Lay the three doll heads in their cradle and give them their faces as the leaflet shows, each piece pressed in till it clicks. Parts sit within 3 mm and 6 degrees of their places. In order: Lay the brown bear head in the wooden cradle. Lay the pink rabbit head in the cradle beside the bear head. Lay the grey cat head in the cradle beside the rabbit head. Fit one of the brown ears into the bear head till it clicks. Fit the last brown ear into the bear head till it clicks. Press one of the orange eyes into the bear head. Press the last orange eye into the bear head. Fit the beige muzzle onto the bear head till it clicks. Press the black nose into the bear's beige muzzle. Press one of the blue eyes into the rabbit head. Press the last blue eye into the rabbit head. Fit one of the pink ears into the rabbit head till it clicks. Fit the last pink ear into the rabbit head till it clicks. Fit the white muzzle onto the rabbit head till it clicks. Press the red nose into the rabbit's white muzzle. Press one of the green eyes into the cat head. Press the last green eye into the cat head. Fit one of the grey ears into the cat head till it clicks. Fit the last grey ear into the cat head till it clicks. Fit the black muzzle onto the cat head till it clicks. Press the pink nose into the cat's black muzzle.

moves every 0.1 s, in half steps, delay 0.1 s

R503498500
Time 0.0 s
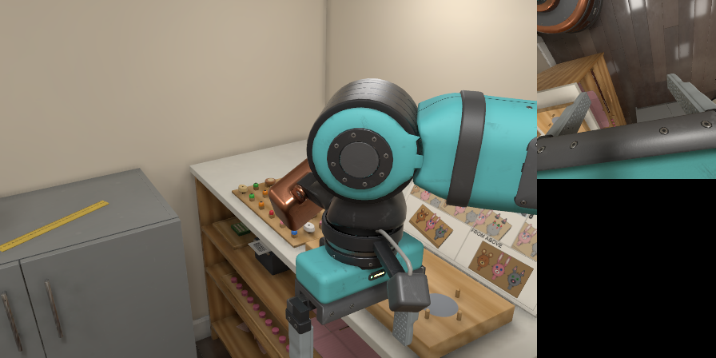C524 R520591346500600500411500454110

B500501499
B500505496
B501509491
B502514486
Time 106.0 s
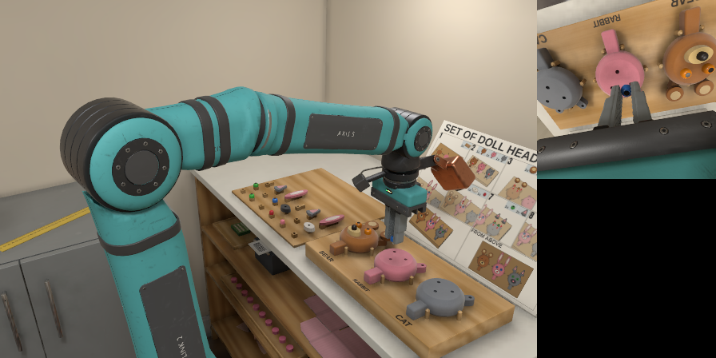C524 R566636471499600501453499588014

R518512479
hold
hold
hold
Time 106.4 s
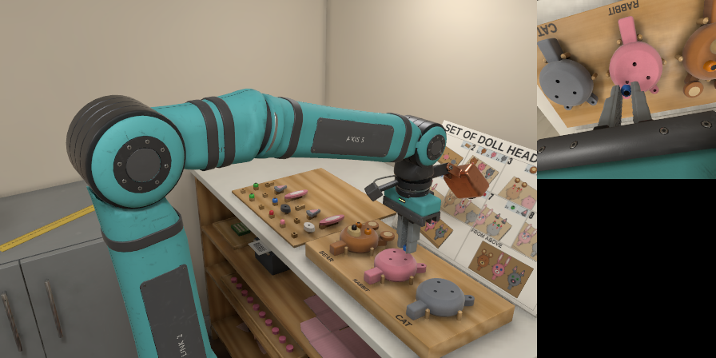C524 R569637469500600500453500588014

hold
hold
hold
R497500500
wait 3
R498506499
R498516499
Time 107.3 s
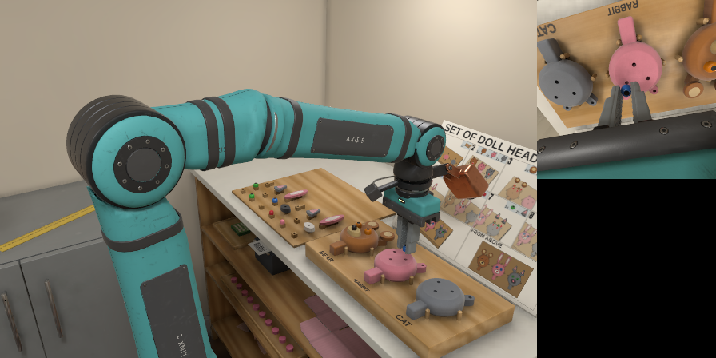C524 R569638469500600500453500588014

R497522500
R499520502
R500518500
R498518499
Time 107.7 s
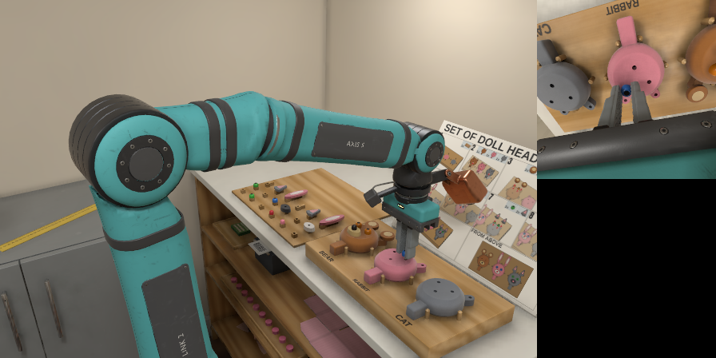C524 R569642469500600500453500588014

R498518499
R498514499
R498514499
hold
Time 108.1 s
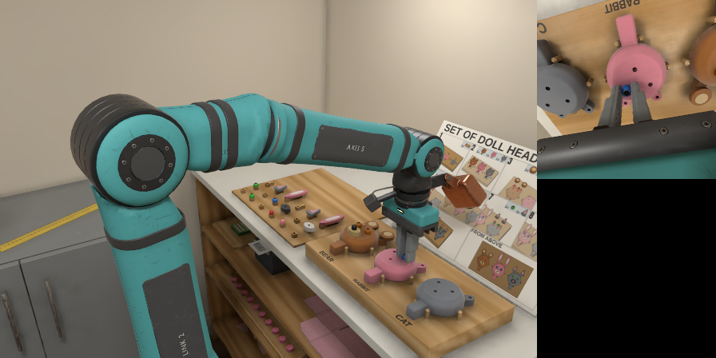C524 R569643469500600500453500588014

R498504499
R498500499
R498498499
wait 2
R498498499500500500510
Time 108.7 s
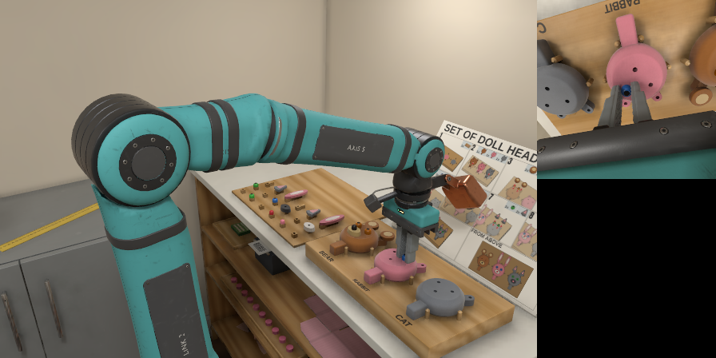C524 R569644469500600500453500588014

R498498499500500500506
hold
hold
R498494499
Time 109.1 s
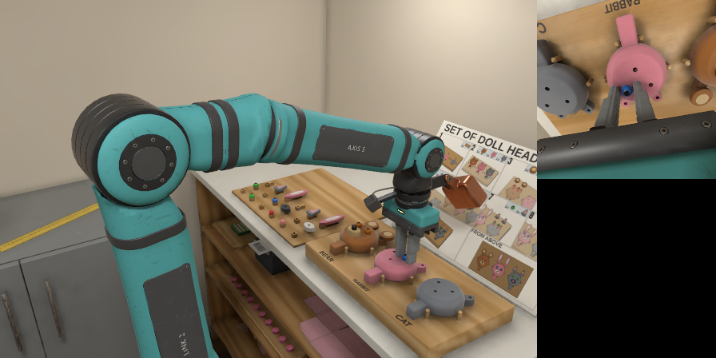C524 R569644469500600500453500588020

R498484499
R498474499
R498464499
R490462512
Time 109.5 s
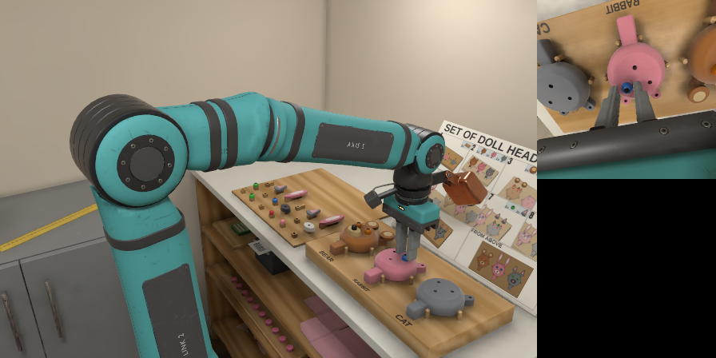C524 R569640469500600500453500588020

R474464536
R454476566500500500505
R436486590
R427494606
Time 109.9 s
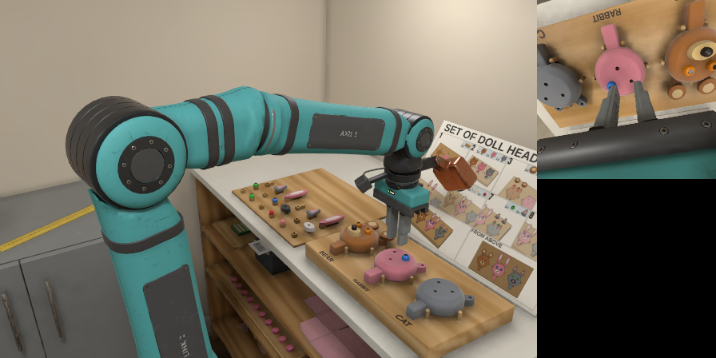C524 R562635479500600499453501588025

R422496612
R423500613
R422502612
R423506613
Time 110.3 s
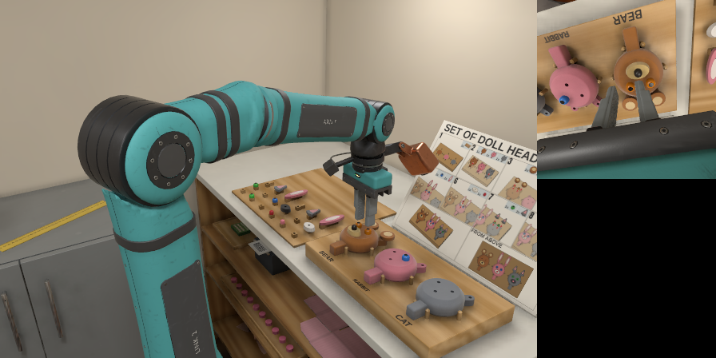C524 R549635499500600499453501588025

R422512612
R423520613
R423524611
R423524611
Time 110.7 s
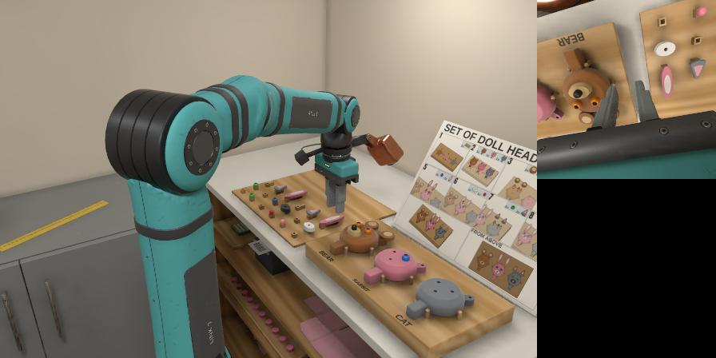C524 R535639520501600499453501588025

R424526609
R423526611
R425526612
R423526611
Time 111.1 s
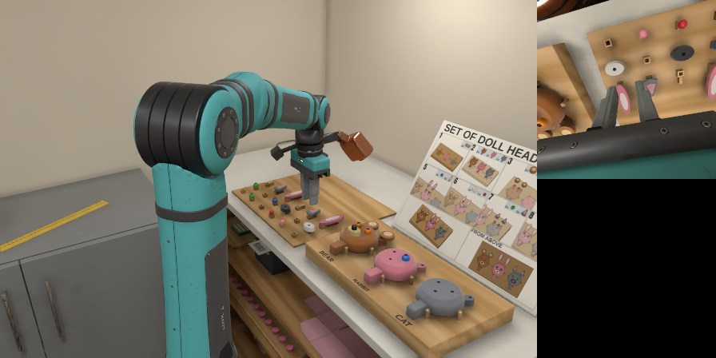C524 R521643540501600499453501588025

R426526610
R426526608
R428526605
R439526590
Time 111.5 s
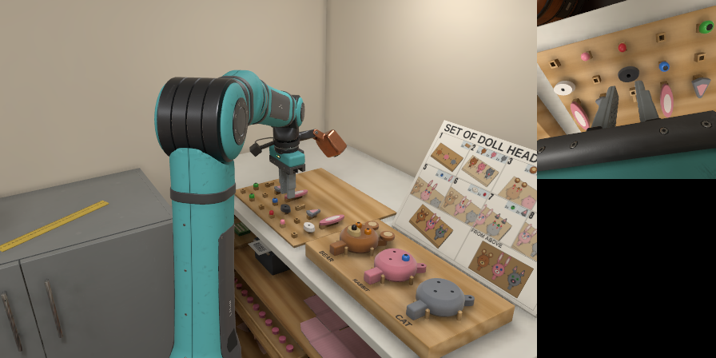C524 R508648560500600499453501588025

R456526563
R476520534
hold
hold
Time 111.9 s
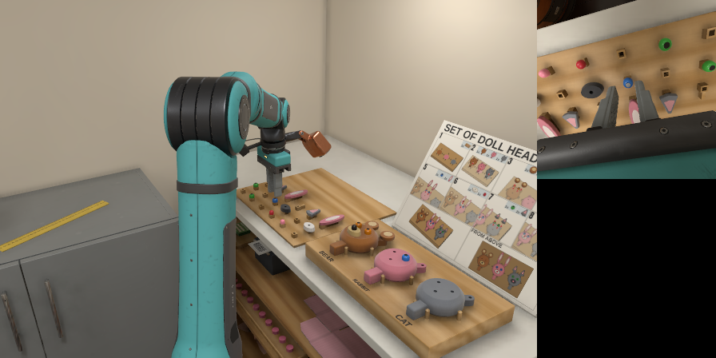C524 R503653568500600499453501588025

R498498499
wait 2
R498508499
R498518499
R498526499
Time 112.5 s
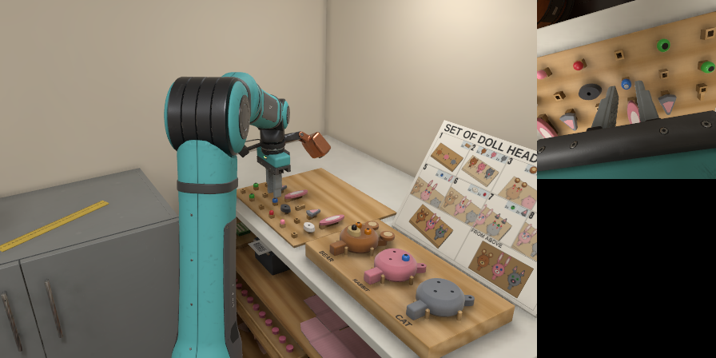C524 R502654569500600500453500588025

R500526497
R500518497
hold
hold
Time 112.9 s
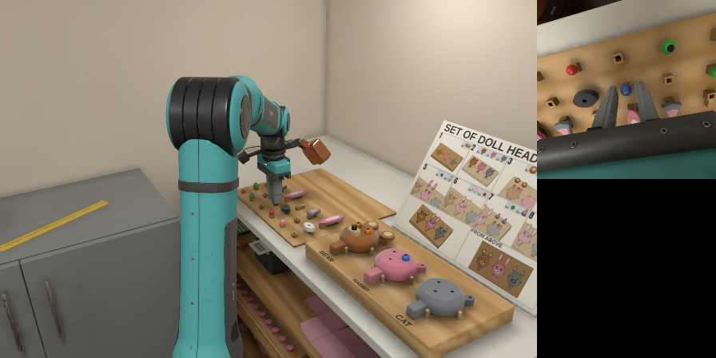C524 R503658569500600500453500588025

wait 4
R500496497
hold
hold
R498496499500500500493
hold
R497496497500500500493
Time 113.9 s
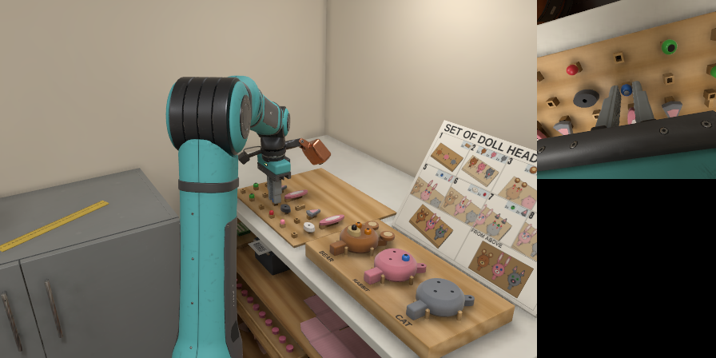C524 R503658569500600500453500588018

hold
R500498497501500498494
hold
R498492499
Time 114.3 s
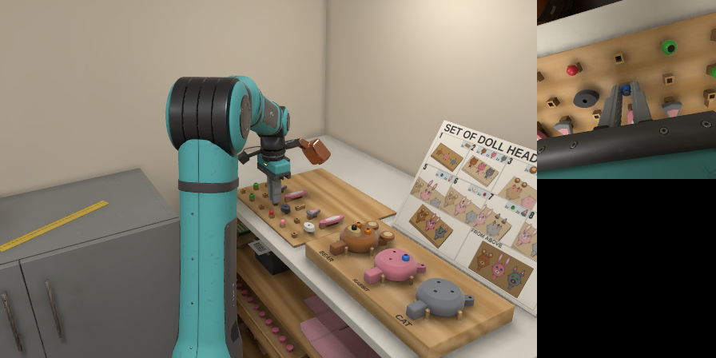C524 R503658569500600500453500588014

R498480499
R498468499
R500456497
R507452485
